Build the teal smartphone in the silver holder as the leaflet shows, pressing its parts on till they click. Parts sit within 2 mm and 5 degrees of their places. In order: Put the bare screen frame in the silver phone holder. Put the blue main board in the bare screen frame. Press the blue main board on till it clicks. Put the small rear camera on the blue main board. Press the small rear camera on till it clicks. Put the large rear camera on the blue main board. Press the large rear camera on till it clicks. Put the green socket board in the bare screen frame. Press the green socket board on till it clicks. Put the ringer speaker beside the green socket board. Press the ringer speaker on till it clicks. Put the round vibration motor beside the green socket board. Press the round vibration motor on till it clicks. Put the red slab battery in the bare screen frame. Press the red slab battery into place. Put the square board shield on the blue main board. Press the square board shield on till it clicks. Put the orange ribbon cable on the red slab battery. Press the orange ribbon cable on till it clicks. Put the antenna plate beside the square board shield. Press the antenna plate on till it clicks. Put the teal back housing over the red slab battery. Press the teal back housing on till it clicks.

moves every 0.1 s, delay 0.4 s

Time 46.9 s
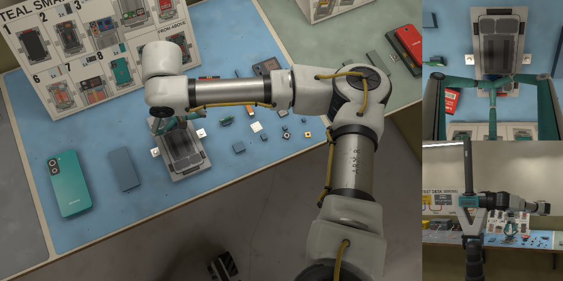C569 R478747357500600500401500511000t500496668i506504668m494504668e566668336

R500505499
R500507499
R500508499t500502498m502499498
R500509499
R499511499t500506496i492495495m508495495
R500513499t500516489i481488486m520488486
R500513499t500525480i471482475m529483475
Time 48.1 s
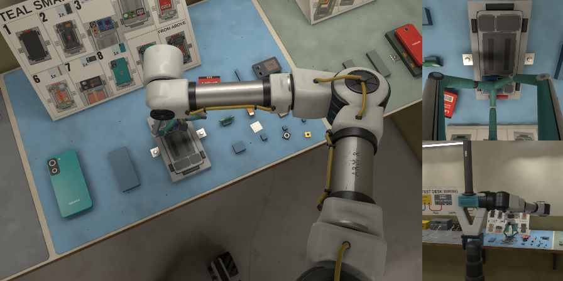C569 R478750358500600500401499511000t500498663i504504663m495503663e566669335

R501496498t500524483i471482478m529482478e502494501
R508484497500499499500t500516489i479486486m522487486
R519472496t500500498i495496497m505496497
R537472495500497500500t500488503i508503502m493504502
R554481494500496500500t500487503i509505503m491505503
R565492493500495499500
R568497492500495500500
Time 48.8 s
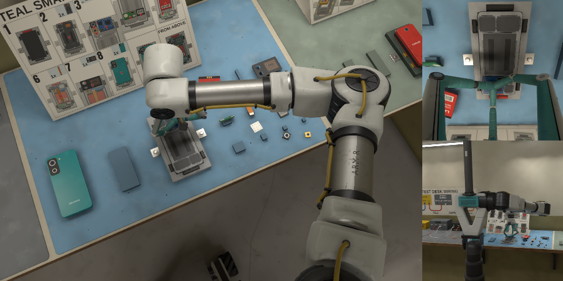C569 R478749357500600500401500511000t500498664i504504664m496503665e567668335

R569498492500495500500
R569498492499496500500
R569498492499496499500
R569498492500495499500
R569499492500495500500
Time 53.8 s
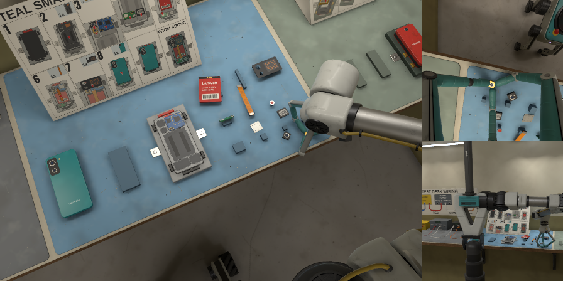C569 R562753350500600500401500488011t500488666i511506667m490506667e624646292

R461482500500497500500
R447489501500495501500
R437495501500494501500e475519538
R433498501500494501500e470518542
R432498501500494500500
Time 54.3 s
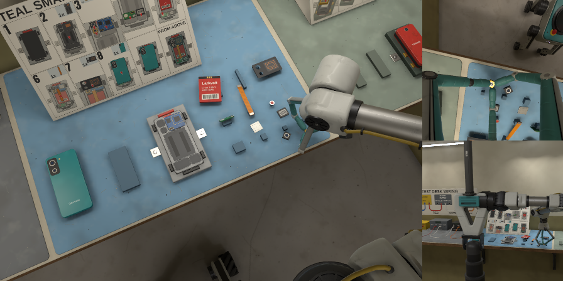C569 R560747350500600500401500487010t500488666i510506667m490505667e625646292

R432498501500494500500
R432498500501493501500
R432498500501493501500
R432498500501493501500
R432498501500494501500
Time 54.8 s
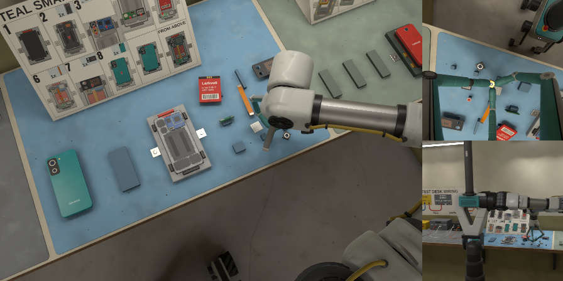C569 R535745351499600500402499480010t500488666i510506667m490505667e614653307

R432498501500494501500
R432498500501494501500
R432498500501494501500e444510528
R432499500501494501500
R437499500501494501500
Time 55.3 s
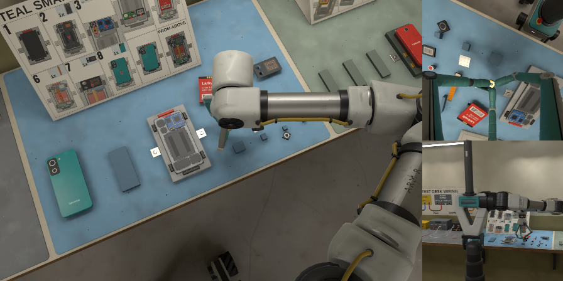C569 R508745351499600500405499470010t500488666i510506667m490505667e595661323

R444501500501494501500
R462505499
R479509499
R493508499
hold
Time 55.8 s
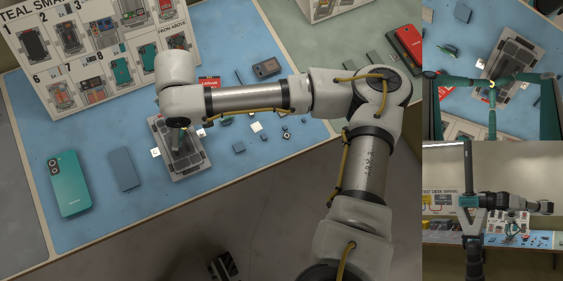C569 R480745351498600501407498462010t500488666i510506667m490505667e572665334

R500501499
hold
hold
hold
hold
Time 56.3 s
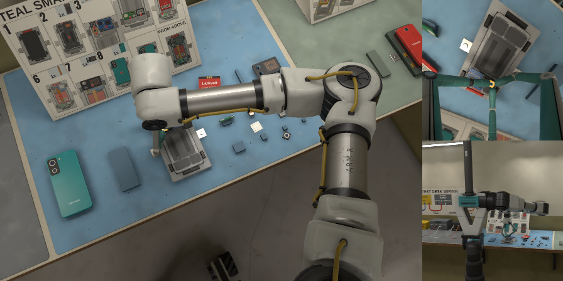C569 R470748351497600501409498459010t500488666i510506667m490505667e563668336

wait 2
R497500498500499500500
R496502498
R496503498
R498503499500499500500
R499502499
Ri498499499m502499499
Ri499500500m501500500
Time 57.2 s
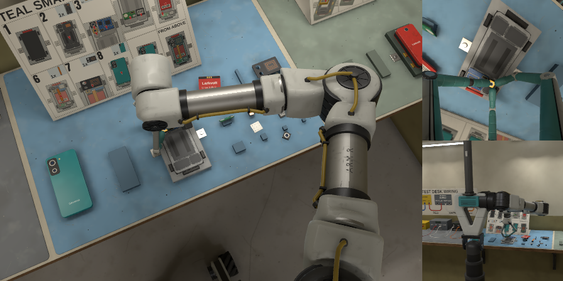C569 R470748351497600501409497459010t500488666i510506667m490505667e563668336

Rt500499500i501500500m499500500
R499499499i501501500
R499497499t500498501m499500500
R500494499
R500492499
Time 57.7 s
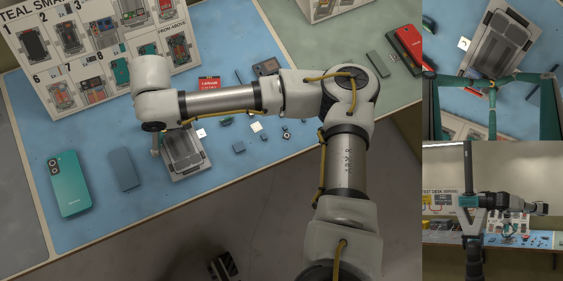C569 R470749351497600501409497458010t500488666i510506667m490505667e562669336

Ri501500500m499501500
Rm498501500
Rt500499501m498501501
hold
hold
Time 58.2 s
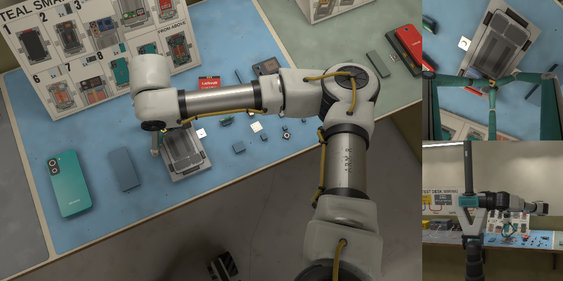C569 R470748351497600501409497458013t500487666i511507667m490505667e562668337

hold
Ri500501501
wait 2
R500499498500499499500t500499500i501500500m499501500
R500499498500498498500
R500500498500496497500t500499500
R499501499500495497500
R500501499500495497500
R500501499500495497500
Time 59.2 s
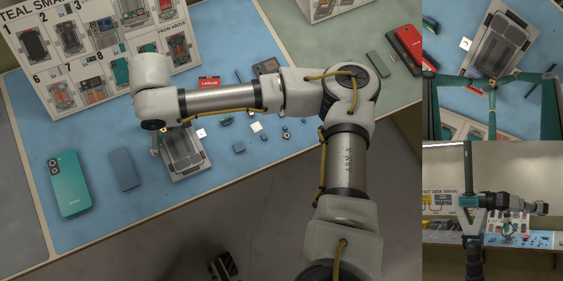C569 R470747351497600501410498457017t500485667i513507668m487507668e562668337

R500502498500496497500
R499504498
hold
R500502499
R500500499
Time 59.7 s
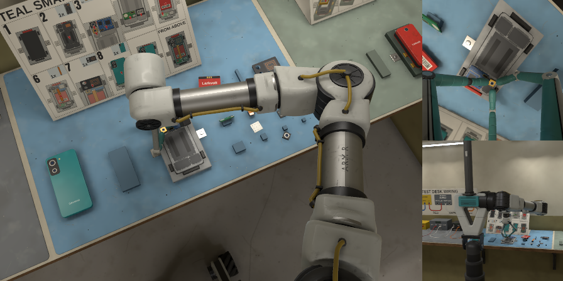C569 R470748351501600501413501452018t500485667i513507668m487507668e560668337

Rt500503500i497499500m503499500
Rt500505500i495498500m505498500
Ri495497500
Rt500501499i499499499m501499499
Rt500502498i497498497m503498497
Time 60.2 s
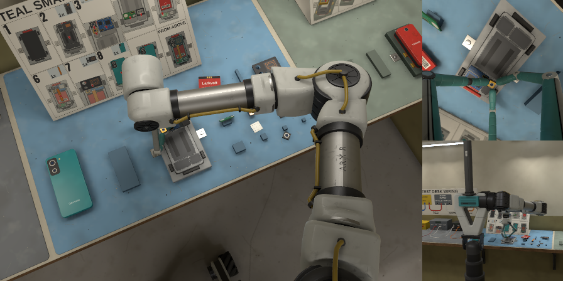C569 R470749351503600500413502450017t500485667i513507668m487507668e559668337

hold
Rt500503499i496497498m504498498
hold
hold
R500498499
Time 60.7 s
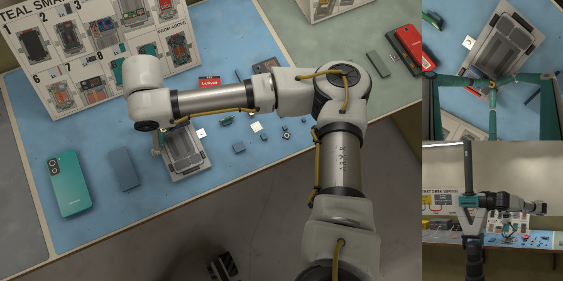C569 R470749351503600501413502450011t500488666i510506667m490506667e559668337

R500497499
R500495499
R499495499
R499495499
hold
